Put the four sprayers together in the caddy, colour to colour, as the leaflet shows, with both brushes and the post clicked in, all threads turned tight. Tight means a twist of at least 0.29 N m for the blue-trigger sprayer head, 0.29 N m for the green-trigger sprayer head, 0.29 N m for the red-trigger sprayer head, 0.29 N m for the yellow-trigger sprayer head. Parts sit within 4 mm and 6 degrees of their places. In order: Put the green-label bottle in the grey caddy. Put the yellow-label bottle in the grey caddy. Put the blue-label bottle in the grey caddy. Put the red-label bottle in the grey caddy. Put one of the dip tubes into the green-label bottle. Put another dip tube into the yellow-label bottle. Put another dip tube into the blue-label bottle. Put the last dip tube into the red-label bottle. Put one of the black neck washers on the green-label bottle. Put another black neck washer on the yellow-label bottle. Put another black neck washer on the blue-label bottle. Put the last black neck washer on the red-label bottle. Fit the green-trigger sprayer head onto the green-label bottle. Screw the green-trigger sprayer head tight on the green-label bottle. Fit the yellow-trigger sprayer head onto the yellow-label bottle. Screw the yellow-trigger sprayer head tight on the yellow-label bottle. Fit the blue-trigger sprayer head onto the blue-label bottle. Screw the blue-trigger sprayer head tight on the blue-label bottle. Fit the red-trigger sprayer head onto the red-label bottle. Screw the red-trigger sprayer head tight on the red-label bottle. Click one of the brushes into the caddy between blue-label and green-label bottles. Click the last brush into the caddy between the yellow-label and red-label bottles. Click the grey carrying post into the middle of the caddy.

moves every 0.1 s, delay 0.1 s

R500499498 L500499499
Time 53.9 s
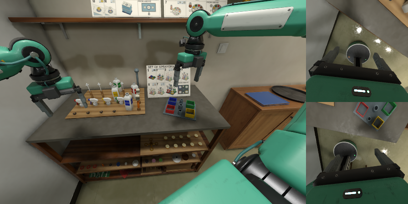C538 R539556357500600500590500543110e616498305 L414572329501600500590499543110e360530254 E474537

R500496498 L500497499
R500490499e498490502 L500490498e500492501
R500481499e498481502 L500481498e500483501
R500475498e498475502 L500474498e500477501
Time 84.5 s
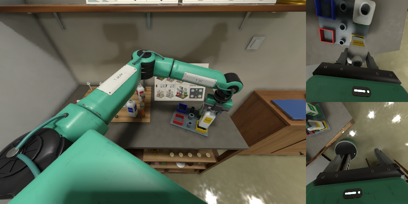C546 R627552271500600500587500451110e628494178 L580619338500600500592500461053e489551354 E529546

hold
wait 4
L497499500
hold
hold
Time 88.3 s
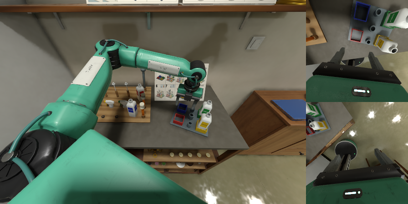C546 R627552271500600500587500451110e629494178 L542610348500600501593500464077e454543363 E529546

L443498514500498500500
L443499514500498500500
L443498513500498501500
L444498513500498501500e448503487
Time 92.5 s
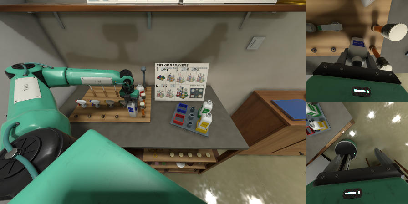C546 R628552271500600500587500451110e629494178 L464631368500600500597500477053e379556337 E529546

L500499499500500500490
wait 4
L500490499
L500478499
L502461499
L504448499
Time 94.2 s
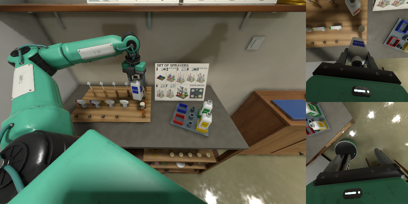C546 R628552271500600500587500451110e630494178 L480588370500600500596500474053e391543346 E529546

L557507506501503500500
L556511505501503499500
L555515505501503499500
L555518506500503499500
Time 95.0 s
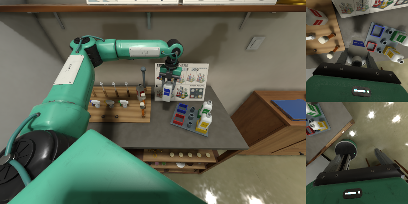C546 R627552271500600500587500451110e629494178 L526599375499600499594500465053e435540362 E529546

L543516504
L539515505501502499500
L533514504500502499500
L529514504500502500500
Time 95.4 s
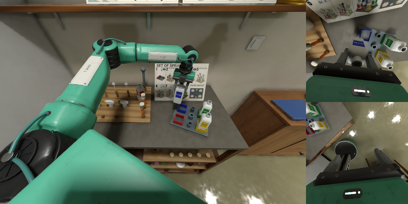C546 R627552271500600500587500451110e629494178 L545606377500600500593500462053e453543363 E529546

L523515503
L517516502501501499500
L509517501
L502516500
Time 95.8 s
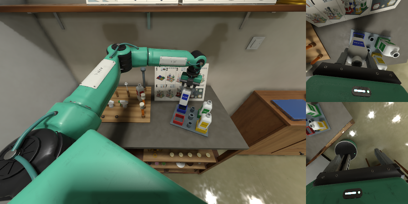C546 R627552271500600500587500451110e629494177 L556612378500600500592500460053e464547362 E529546

L498514500
L498511499
L498506500
L499502499
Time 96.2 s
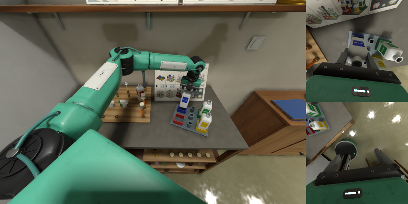C546 R627552271500600500587500451110e629494177 L556619378500600500592500460053e465551362 E529546

hold
hold
L498499500
hold
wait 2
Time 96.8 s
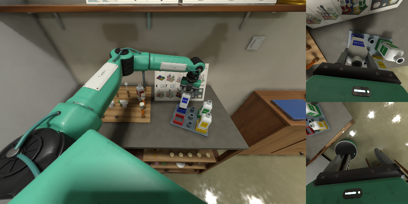C546 R627552271500600500587500451110e629494177 L556619378500600500592500460053e466551362 E529546

hold
hold
L498499499
L497499500
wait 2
L499499499
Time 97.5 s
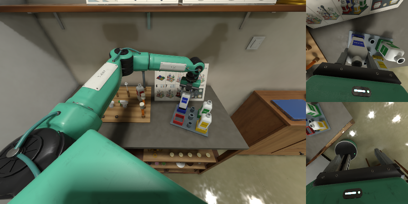C546 R627552271500600500587500451110e629494177 L556619378500600500592500460053e465551362 E529546

L499500499
L498505499
L498512500
L498518500
L498520500
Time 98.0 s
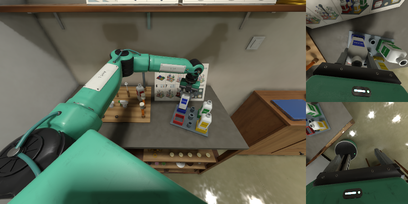C546 R627552271500600500587500451110e629494178 L556623378500600500592500460053e465552362 E529546

L498519499
L499518499
L499511499
hold
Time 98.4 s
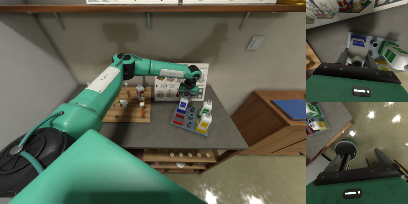C546 R627552271500600500587500451110e629494177 L556631378500600500592500460053e466557362 E529546

hold
L498500500500500500524
hold
hold
L499499499
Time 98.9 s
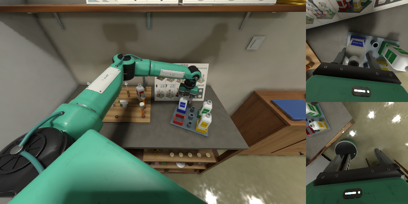C546 R627552271500600500587500451110e629494178 L556632378500600500592500460076e466558362 E529546

hold
hold
hold
L498488500
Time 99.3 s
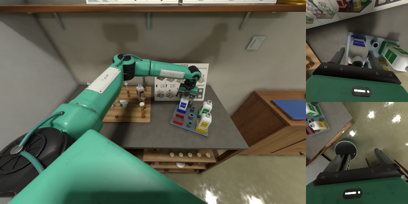C546 R627552271500600500587500451110e629494177 L556632378500600500592500460077e466557362 E529546

L498476500
L499464500e499479499
L496459500500499500500e498477499
L482460505500495500500
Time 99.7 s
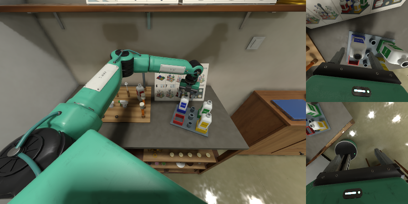C546 R627552271500600500587500451110e629494177 L556621378500600500592500460077e465553362 E529546

L465469512500489500500
L451482518500485500500
L445492520500483500500
L444497520500482500500
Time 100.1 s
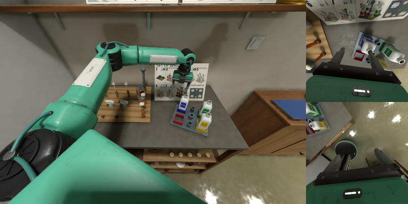C546 R627552271500600500587500451110e629494178 L541610384500600501597500476077e453546363 E529546

L445497519500482500500
L445497520499482500500
L445498520499482500503e460498494
L445498519500483500500
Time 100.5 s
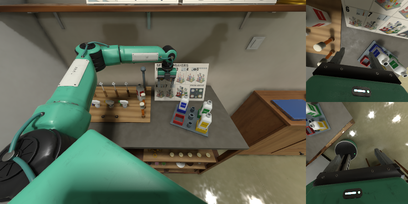C546 R627552271500600500587500451110e629494177 L518609393501600500600499502077e433546362 E529546

L445497520500483500500
L445497520500482501500
L446497519500482501500
L449498518500483500500
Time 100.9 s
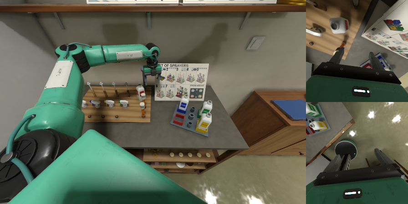C546 R627552271500600500587500451110e629494177 L496609401500600500596500527080e416546358 E529546

L453499517500485500500
L459504514500487501500e480502491
L467509511500489501500e484502492
L481511506500494500500
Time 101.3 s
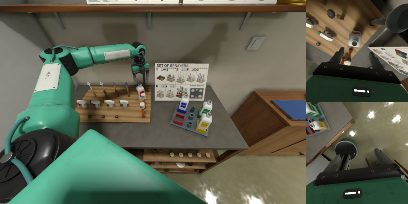C546 R628552271500600500587500451110e629494178 L477610408500600500588500547080e404548354 E529546

L493511502
L500507499
L501503499
hold
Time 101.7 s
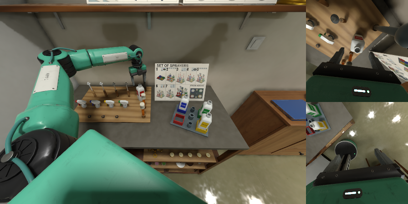C546 R628552271500600500587500451110e629494178 L474614409500600500587500550080e401549353 E529546

hold
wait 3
L501499498
hold
hold
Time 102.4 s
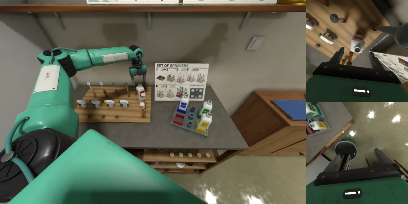C546 R628552271500600500587500451110e629494178 L475614409500600500587500550080e402549353 E529546

hold
L500511499
L501523499501501500500
L501532499
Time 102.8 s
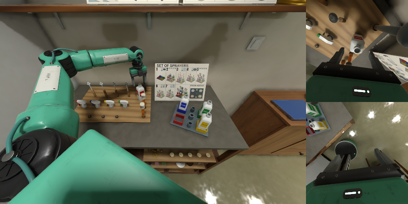C546 R628552271500600500587500451110e629494178 L475617409500600500587500550080e402550353 E529546

L500533500500501500500
L500528499
L500520499
L500510499
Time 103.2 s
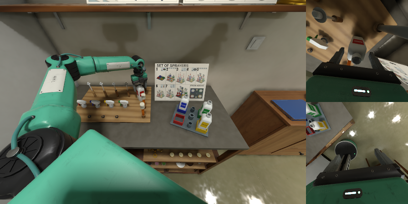C546 R628552271500600500587500451110e629494177 L475630409500600500587500549080e403555354 E529546

hold
hold
L500498499500501500460
L500499499500501500460
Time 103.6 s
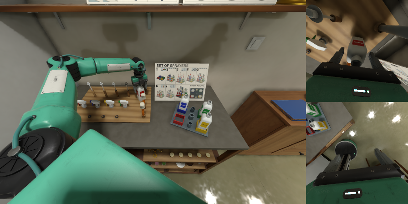C546 R628552271500600500587500451110e629494178 L475632409500600500587500548080e403556354 E529546

L500499499500500500460
L499499499500500500460
L499499499500500500490
L499499499501500500490
L500499498501500500490
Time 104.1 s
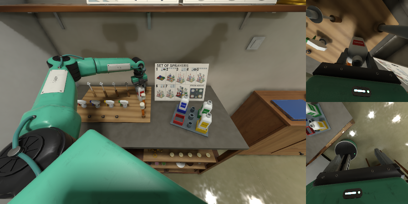C546 R628552271500600500587500451110e629494178 L475632409500600500588500548053e403556354 E529546

L500499499500500500500
hold
hold
hold
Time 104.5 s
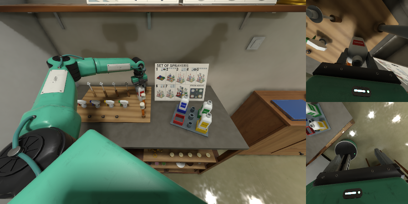C546 R628552271500600500587500451110e629494178 L475632409500600500588500548053e403556354 E529546

L500489498
L501478498e501490500
L508464499500502500500e506484502
L516455498500505500500
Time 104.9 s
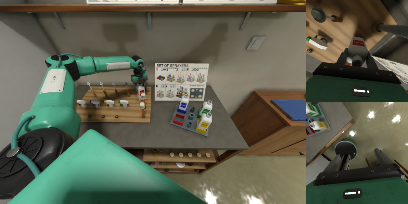C546 R628552271500600500587500451110e629494177 L475628409500600500588500548053e403554354 E529546

L524452496500507500500
L528454492500508500500
L534461486500510500500
L538470479500513500500
